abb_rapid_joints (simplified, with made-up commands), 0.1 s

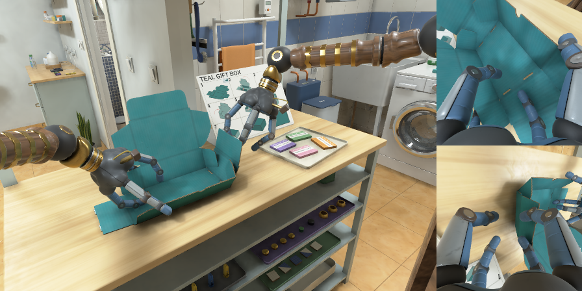R joints 72 47 -103 94 74 -67 -19, 597 -208 971, 3 52 -86, 74 56 37, 69, tips 0 -45 179, 44 0 179, 0 44 179, -44 0 179. L joints 57 47 -106 75 96 -53 7, 620 117 908, -1 -69 -72, -100 3 -1, 195, tips 0 128 169, 35 0 179, 1 -116 175, -42 0 178. Torso joints 624. Base. Camera -67 329 1377, 75 -49 -44, -57 -82 -4
T_ROB_R: MoveAbsJ [71.7,47.2,-103.2,94.3,73.8,-67.1,-18.6], v10, fine, tool0;
T_ROB_R: g_MoveTo 69.1;
T_ROB_R: Set_thumb [0.0,-44.6,179.3];
T_ROB_R: Set_index [44.3,-0.3,178.6];
T_ROB_R: Set_middle [-0.3,44.1,178.8];
T_ROB_R: Set_ring [-44.4,0.0,178.9];
T_ROB_L: MoveAbsJ [57.1,46.9,-105.5,75.4,96.1,-53.3,6.7], v10, fine, tool0;
T_ROB_L: g_MoveTo 195.4;
T_ROB_L: Set_thumb [0.0,127.8,168.9];
T_ROB_L: Set_index [34.8,-0.1,178.8];
T_ROB_L: Set_middle [1.1,-115.6,175.3];
T_ROB_L: Set_ring [-42.5,-0.4,178.5];
Set_torso [624.5];
Set_base [0.0,0.0,0.0];

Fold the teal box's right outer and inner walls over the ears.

T_ROB_R: MoveAbsJ [71.5,47.3,-103.1,94.1,73.8,-67.1,-18.6], v10, fine, tool0;
T_ROB_R: g_MoveTo 69.4;
T_ROB_R: Set_thumb [0.0,-44.4,179.3];
T_ROB_R: Set_index [44.3,0.7,179.6];
T_ROB_R: Set_middle [-0.1,44.2,178.8];
T_ROB_R: Set_ring [-44.1,0.0,178.8];
T_ROB_L: MoveAbsJ [56.4,46.4,-104.8,73.9,97.2,-53.9,5.2], v60, fine, tool0;
T_ROB_L: Set_thumb [0.0,105.8,178.9];
T_ROB_L: Set_index [35.0,-0.1,179.1];
T_ROB_L: Set_middle [-0.2,-109.7,177.8];
T_ROB_L: Set_ring [-53.4,-4.4,180.5];
